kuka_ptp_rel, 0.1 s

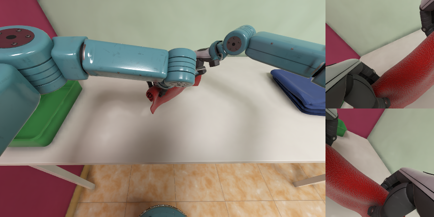R joints 100 36 -92 81 90 -43 8, 648 -118 956, 6 15 -99, 78 61 14, 20, tips 16 29 125, 21 64 126, 4 64 125. L joints 106 5 -98 95 56 -106 126, 541 16 955, 16 2 -99, -78 -61 -14, 19, tips 14 -31 124, 21 -64 125, 4 -65 125. Torso joints 243. Base. Head 0 50. Camera 171 0 1293, 64 0 -77, 0 -100 0

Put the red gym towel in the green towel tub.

R: PTP_REL {A1 -0.12, A2 -0.94, A3 0.93, A4 -2.42, A5 2.19, A6 -0.97, A7 -3.50}
R: GRIP(16.1)
L: PTP_REL {A1 0.94, A2 -0.76, A3 -0.44, A4 -1.18, A5 1.33, A6 0.17, A7 0.47}
L: GRIP(4.1)
SET_torso({t1 -1.5})
